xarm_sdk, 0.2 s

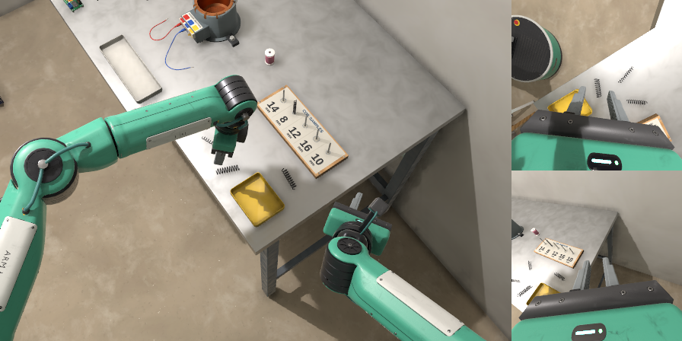R 680 -231 212, 82 -6 -57, -7 -100 0, 24. L 730 115 112, -13 19 -97, 96 26 -8, 42. Camera 277 -171 1131, 39 17 -91, 36 -93 -2
right.set_servo_cartesian([679.8, -230.7, 211.8, 179.6, -55.2, -3.5])
right.set_gripper_position(187)
left.set_servo_cartesian([730.1, 115.3, 112.0, -175.5, -12.3, 103.9])
left.set_gripper_position(328)

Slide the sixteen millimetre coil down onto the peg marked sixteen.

right.set_servo_cartesian([642.6, -268.6, 225.6, 179.5, -52.1, -3.7])
left.set_servo_cartesian([735.6, 107.3, 81.2, -178.1, -14.1, 115.9])
